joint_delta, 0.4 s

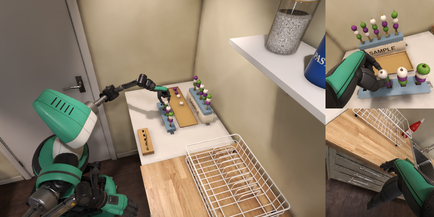R joints 79 118 -25 130 110 -74 26, 401 -356 93, 0 0 -100, 100 0 0, 96, tips 15 -12 123, 21 106 124, 4 106 125, -13 107 122, -28 104 102. L joints 105 59 -51 96 63 -85 60, 656 303 114, 25 -27 -93, -89 -43 -12, 13, tips 16 -25 125, 15 -63 126, 7 -44 68, -10 -42 60, -21 -40 54. Torso joints 100. Base. Camera 541 -723 988, 7 74 -67, 100 -9 0

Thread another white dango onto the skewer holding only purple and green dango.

L498501500501500502500499t500501500i500499500m500500500r500500499l500500500 B500500500
